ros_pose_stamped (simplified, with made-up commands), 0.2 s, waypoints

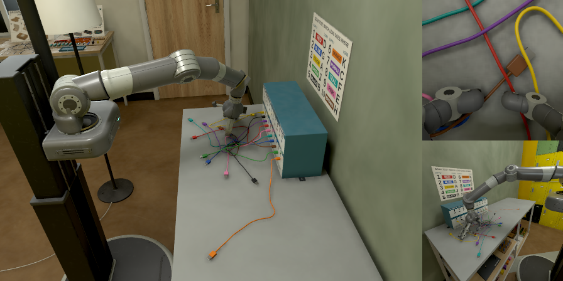R 599 390 6, -20 5 -98, 17 98 2, 19, tips 0 -22 158, 30 125 156, 0 20 160, -30 125 157. Base. Camera 510 -1015 893, 0 83 -55, 100 -4 -5
pose: {position: {x: 0.5990, y: 0.3896, z: 0.0055}, orientation: {x: -0.086, y: -0.991, z: -0.017, w: 0.104}}
gripper: {position: 0.0188}
thumb: {thumb_x: 0.0000, thumb_y: -0.0221, thumb_z: 0.1578}
index: {index_x: 0.0303, index_y: 0.1252, index_z: 0.1563}
middle: {middle_x: 0.0000, middle_y: 0.0200, middle_z: 0.1601}
ring: {ring_x: -0.0303, ring_y: 0.1245, ring_z: 0.1568}
base: {forward: 0.0000, left: 0.0000, turn_left: 0.000}

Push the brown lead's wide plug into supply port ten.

pose: {position: {x: 0.5991, y: 0.3898, z: 0.0023}, orientation: {x: -0.086, y: -0.991, z: -0.018, w: 0.103}}
gripper: {position: 0.0197}
thumb: {thumb_x: 0.0000, thumb_y: -0.0227, thumb_z: 0.1578}
index: {index_x: 0.0303, index_y: 0.1253, index_z: 0.1562}
middle: {middle_x: 0.0000, middle_y: 0.0204, middle_z: 0.1601}
ring: {ring_x: -0.0303, ring_y: 0.1246, ring_z: 0.1567}
